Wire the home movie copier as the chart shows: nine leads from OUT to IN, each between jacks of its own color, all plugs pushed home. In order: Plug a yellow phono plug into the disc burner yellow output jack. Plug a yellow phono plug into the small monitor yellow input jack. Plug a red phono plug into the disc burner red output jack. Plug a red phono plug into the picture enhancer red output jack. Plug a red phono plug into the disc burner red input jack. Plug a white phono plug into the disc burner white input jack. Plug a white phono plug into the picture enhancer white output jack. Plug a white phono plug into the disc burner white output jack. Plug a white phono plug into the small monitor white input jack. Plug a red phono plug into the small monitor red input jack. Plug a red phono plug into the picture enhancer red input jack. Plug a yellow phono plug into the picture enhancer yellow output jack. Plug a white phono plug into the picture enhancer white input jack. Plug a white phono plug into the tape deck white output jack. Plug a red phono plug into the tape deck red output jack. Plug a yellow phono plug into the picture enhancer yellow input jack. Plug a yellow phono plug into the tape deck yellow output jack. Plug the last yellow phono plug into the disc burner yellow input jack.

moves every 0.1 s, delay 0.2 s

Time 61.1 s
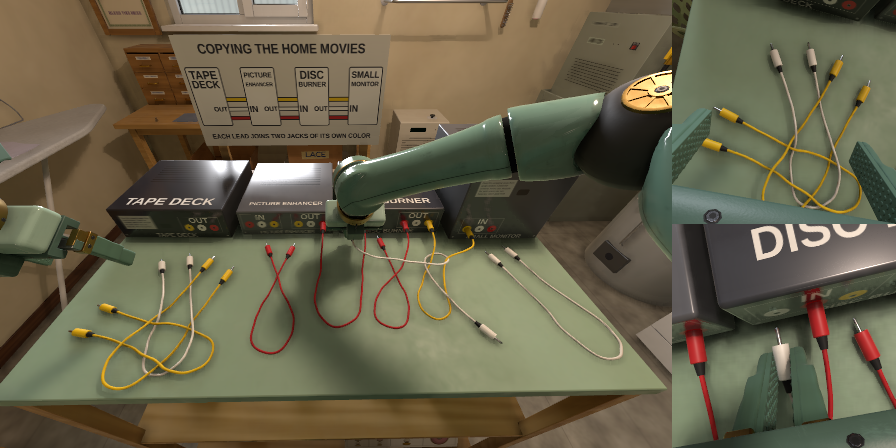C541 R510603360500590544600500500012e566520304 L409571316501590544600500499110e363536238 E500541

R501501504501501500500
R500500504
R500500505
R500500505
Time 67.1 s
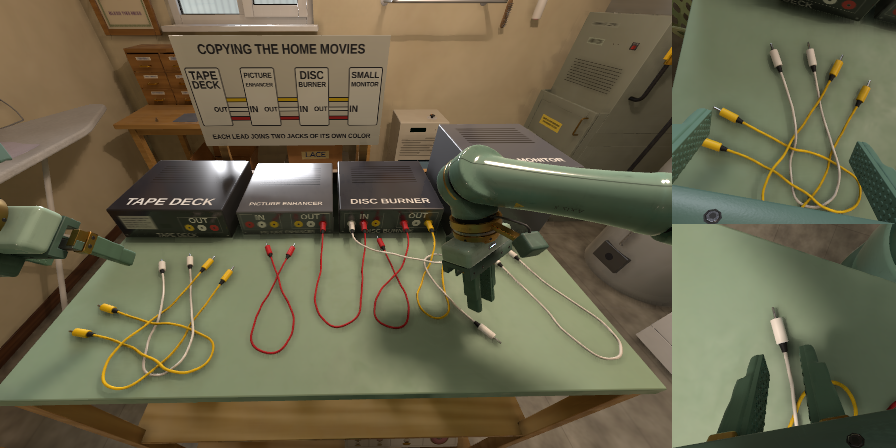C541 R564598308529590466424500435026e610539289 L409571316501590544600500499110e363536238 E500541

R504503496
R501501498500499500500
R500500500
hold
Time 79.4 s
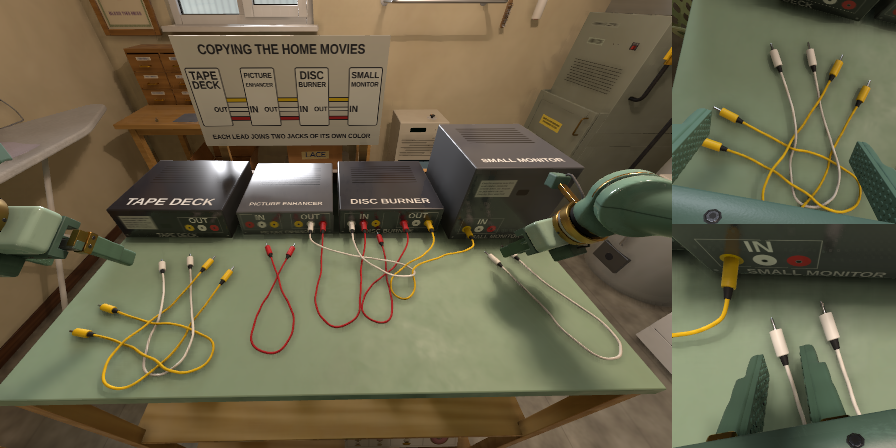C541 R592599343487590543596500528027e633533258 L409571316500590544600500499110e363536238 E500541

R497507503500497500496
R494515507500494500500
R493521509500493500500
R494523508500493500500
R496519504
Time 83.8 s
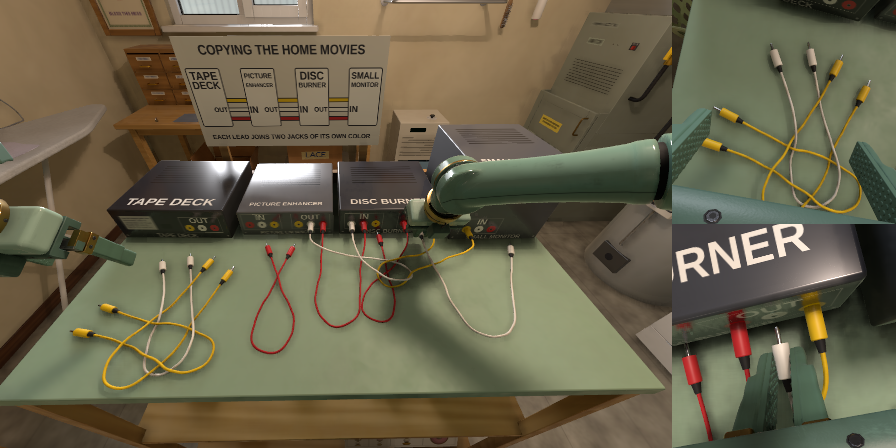C541 R550604361500590544600500500012e600525294 L409571316500590544600500499110e363536238 E500541

R500500505
R500500505
R500499504
R500499505
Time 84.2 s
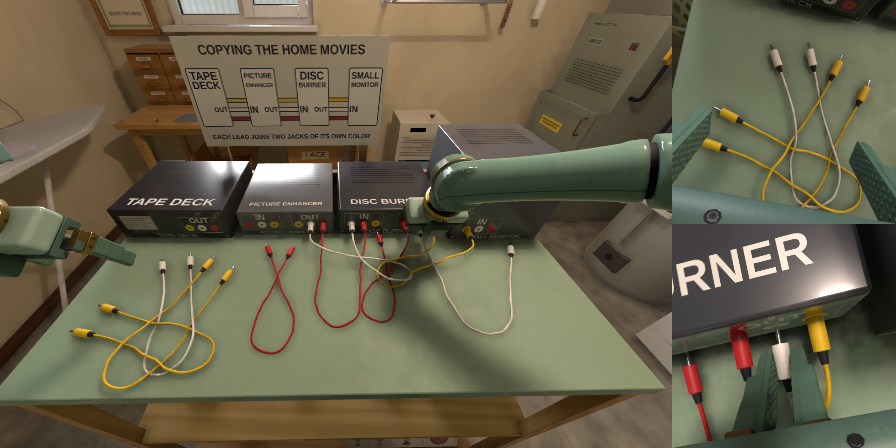C541 R550604364500590543600500500012e599526295 L409571316500590544600500499110e363536238 E500541

R500499507
R500499508
R500499507502500500500
R501499508
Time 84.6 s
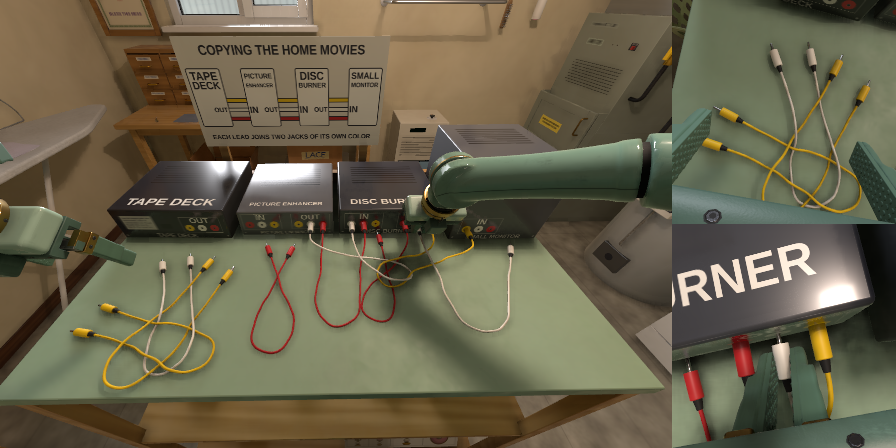C541 R550604365500590543600500500012e598527296 L409571316500590544600500499110e363536238 E500541

R501499509
R501499509
hold
hold
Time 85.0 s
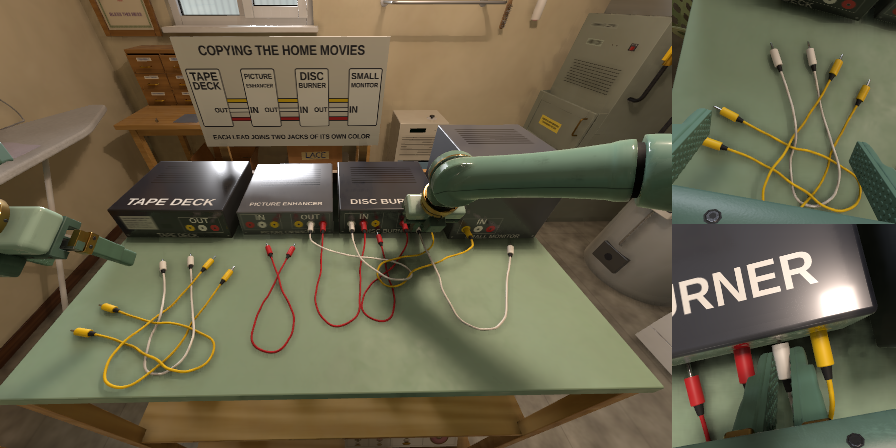C541 R550604367500590544600500500012e598527296 L409571316500590544600500499110e363536238 E500541

hold
R500499503
R500499500502501500510
R500499500502501500507
R500499499501500500500
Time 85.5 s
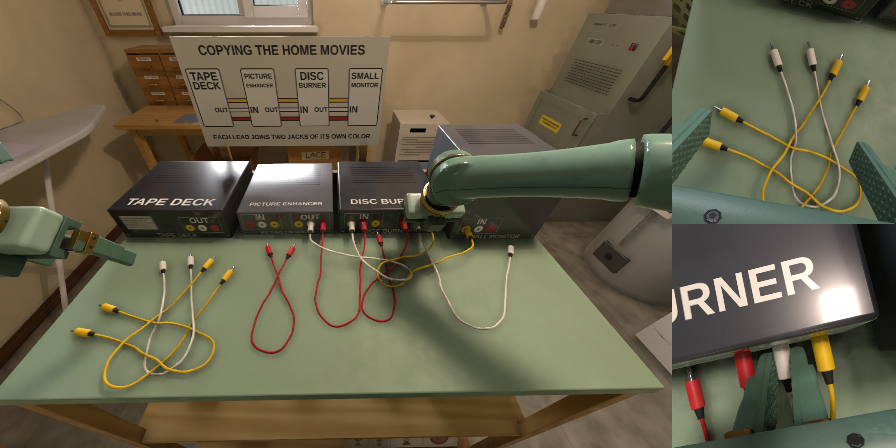C541 R550604367500590544600500500014e598527296 L409571316500590544600500499110e363536238 E500541

R502494497
R505488494500501500500
R515483487500504500500e513485489
R526481480500508500500
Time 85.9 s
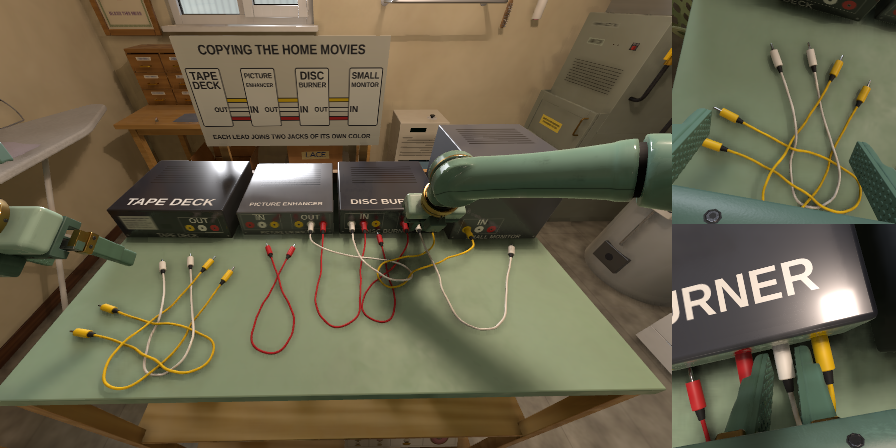C541 R550602366500589545600500500019e600526295 L409571316501590544600500499110e363536238 E500541

R540485482500513500500
R551493486500517500507e530502478
R558498487500520500500e530507477
R559500486499521500500e528506476
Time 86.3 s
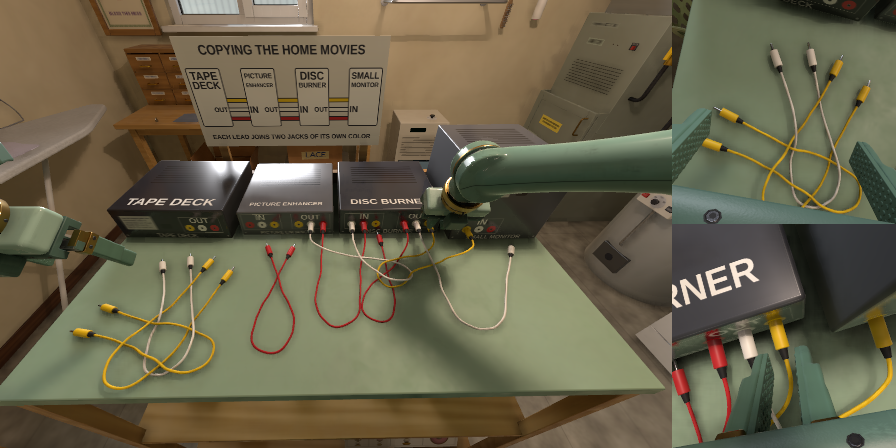C541 R566596359508589545598500482026e610521287 L409571316501590544600500499110e363536238 E500541

R558500485499520500500e526510476
R556502485500519499500e524513477
R550504488500516499500
R541507491500512500500
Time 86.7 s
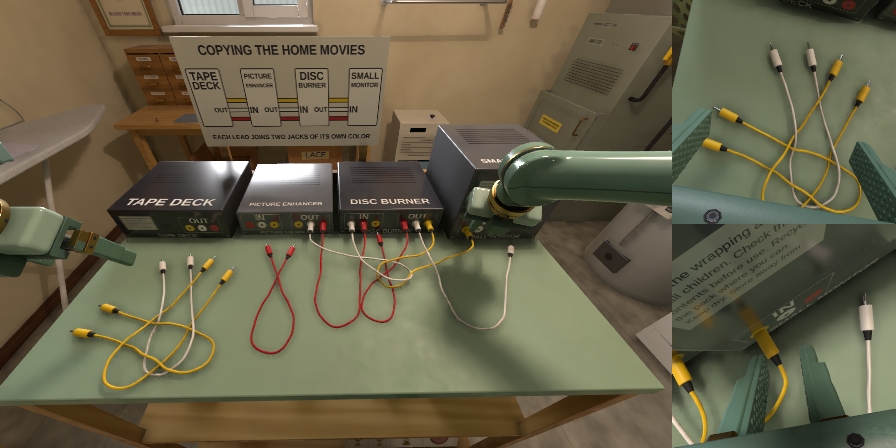C541 R586596354518590541591500459026e621526277 L409571316501590544600500499110e363537238 E500541

R527506494500507500500
R515506495
R506504498
hold
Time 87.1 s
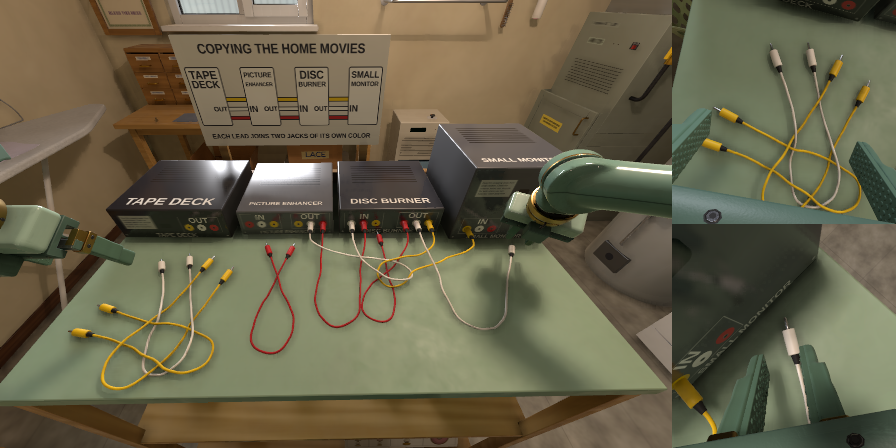C541 R601598351524590538584501446026e626528271 L409571316501590544600500499110e362536238 E500541

hold
hold
R501507503500498500496
R501515506500496500500
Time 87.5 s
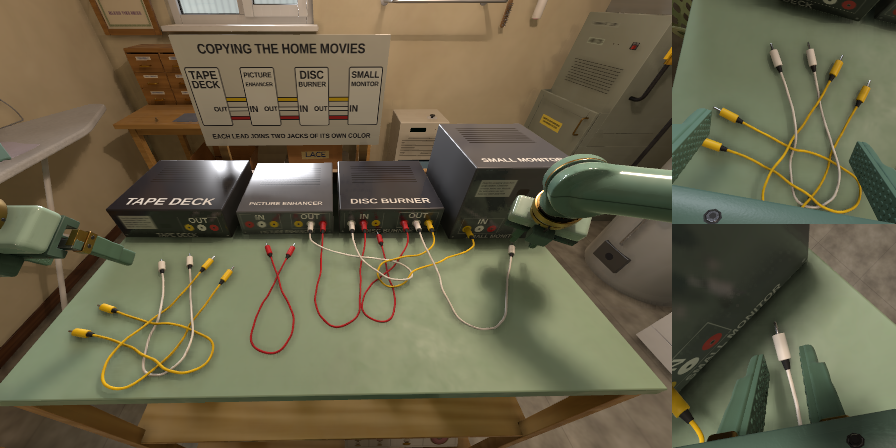C541 R602599350524589538584500445026e626528271 L409571316500590544600500499110e363536238 E500541

R502522507500495500500
R502524507500495500500
R501519504
R500512501
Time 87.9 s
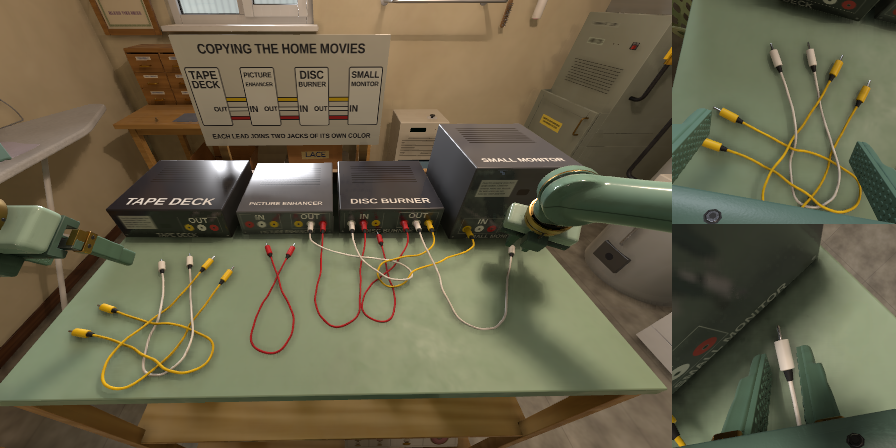C541 R603607353522590539587500451022e625532273 L409571316500590544600500499110e363536238 E500541

R500505499
R500501499500500500478
hold
hold
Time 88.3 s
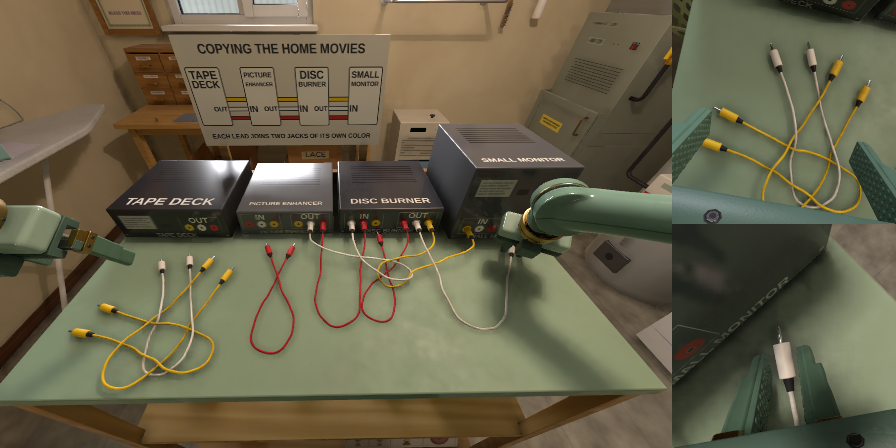C541 R603611354521590539588500452013e624533274 L409571316500590544600500499110e363536238 E500541

hold
R500499499
R500494499
R500488499
R496478499500497500500e502489495
R491470500500493500500
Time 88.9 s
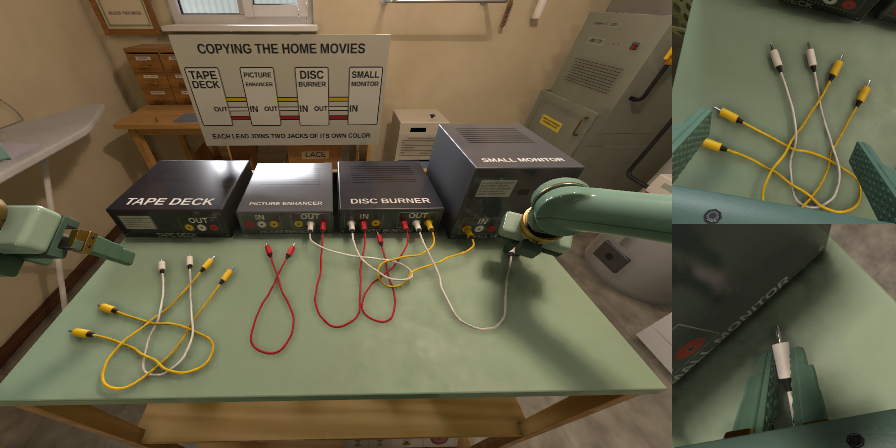C541 R603609354521590539588500452012e625533273 L409571316500590544600500499110e363536238 E500541

R483471501500486500500
R478479502499480500500
R475490503500477500500
R476500502500477500500
